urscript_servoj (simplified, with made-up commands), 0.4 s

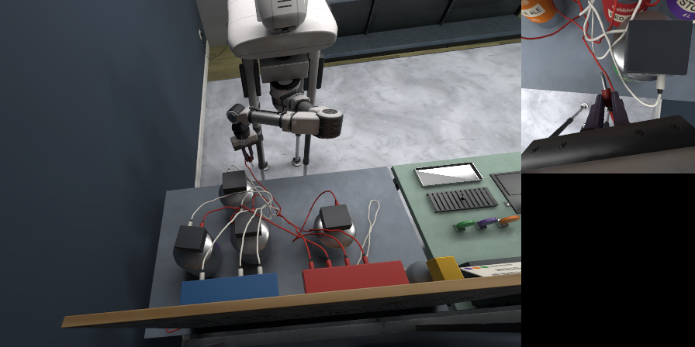R joints -25 111 75 144 -101 -95 -136, 476 -196 1010, 30 9 -95, 28 -96 0, 15. Torso joints 643. Base. Camera 1147 -115 1910, -54 -3 -84, 8 99 -9
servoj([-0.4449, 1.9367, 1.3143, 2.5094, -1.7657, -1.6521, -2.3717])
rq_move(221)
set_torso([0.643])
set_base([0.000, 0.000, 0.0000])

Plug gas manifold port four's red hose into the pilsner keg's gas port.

servoj([-0.3057, 1.8840, 1.4546, 2.5472, -1.5880, -1.5734, -2.2458])
rq_move(255)
